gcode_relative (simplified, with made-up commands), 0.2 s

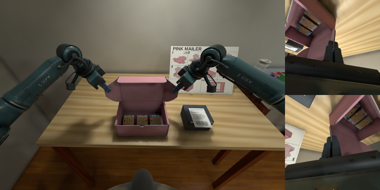R 560 -151 188, 28 36 -89, -78 63 1, 2. L 565 159 189, 26 -39 -88, 83 55 0, 2. Base. Head 0 40. Camera 114 0 534, 76 0 -64, 0 -100 0

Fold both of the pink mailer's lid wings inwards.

T1 G91 G1 X-11.0 Y11.1 Z-0.5 A0.1 B-1.0 C-14.8 S0.2
T2 G91 G1 X-14.2 Y-12.8 Z-0.4 A-0.2 B-0.3 C17.3 S0.5
